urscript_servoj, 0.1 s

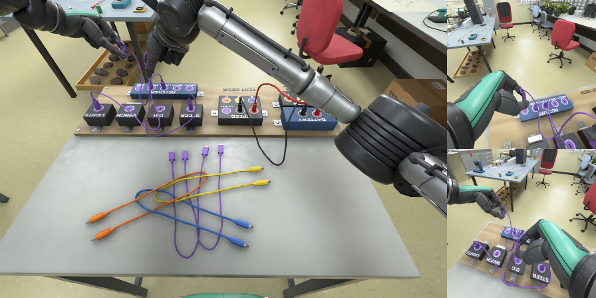R joints 83 5 -61 81 42 -71 79, 599 169 163, 2 55 -83, 100 -2 1, 2, tips 14 34 125, 16 58 126, 7 45 64, -10 43 56, -22 42 51. L joints 89 50 -64 66 93 -54 25, 708 275 154, 8 -55 -83, -100 -8 -4, 3, tips 16 -34 125, 16 -59 126, 6 -45 63, -10 -43 56, -22 -42 51. Torso joints 199. Base. Head 0 40. Camera 162 0 400, 64 0 -77, 0 -100 0
servoj([1.4514, 0.0859, -1.0644, 1.4195, 0.7272, -1.2421, 1.3778]) # right
rq_move(249) # right
set_thumb([0.014, 0.034, 0.125]) # right
set_index([0.016, 0.058, 0.126]) # right
set_middle([0.007, 0.045, 0.064]) # right
set_ring([-0.010, 0.043, 0.056]) # right
set_little([-0.022, 0.042, 0.051]) # right
servoj([1.5459, 0.8808, -1.1220, 1.1577, 1.6246, -0.9420, 0.4290]) # left
rq_move(247) # left
set_thumb([0.016, -0.034, 0.125]) # left
set_index([0.016, -0.059, 0.126]) # left
set_middle([0.006, -0.045, 0.063]) # left
set_ring([-0.010, -0.043, 0.056]) # left
set_little([-0.022, -0.042, 0.051]) # left
set_torso([0.199])
set_base([0.000, 0.000, 0.0000])
set_head([0.0004, 0.6966])

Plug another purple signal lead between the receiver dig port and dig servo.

servoj([1.4499, 0.0849, -1.0646, 1.4153, 0.7261, -1.2384, 1.3756]) # right
rq_move(255) # right
set_thumb([0.016, 0.045, 0.122]) # right
set_index([0.018, 0.047, 0.123]) # right
set_middle([0.006, 0.045, 0.063]) # right
set_ring([-0.010, 0.044, 0.055]) # right
servoj([1.5662, 0.8156, -1.1181, 1.0448, 1.6544, -1.0048, 0.3574]) # left
rq_move(255) # left
set_thumb([0.016, -0.048, 0.120]) # left
set_index([0.018, -0.044, 0.121]) # left
set_middle([0.006, -0.045, 0.062]) # left
set_little([-0.021, -0.041, 0.051]) # left
set_base([0.000, 0.000, -0.0005])
set_head([0.0031, 0.6955])
